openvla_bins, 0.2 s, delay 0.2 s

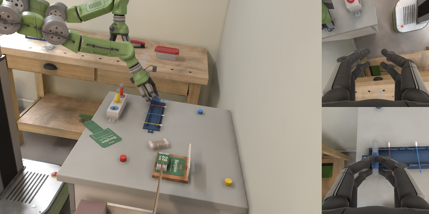R -37 -49 1363, 48 79 37, -12 48 -87, 0, tips 18 -7 146, 18 6 146, -18 15 146, -18 -15 146. L -213 -284 1454, -5 93 37, -94 -17 30, 25, tips 18 21 147, 18 -20 147, -18 -20 147, -18 20 147. Base. Camera 679, 11 -86 -50

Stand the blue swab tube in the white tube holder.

127 122 122 132 134 130 0 128 128 128 128 128 128 128 128 128 128 128 128 128 128 128 128 128 128 52 128 128 128 128 128 128 128 128 128 128 128 128 128 128 128
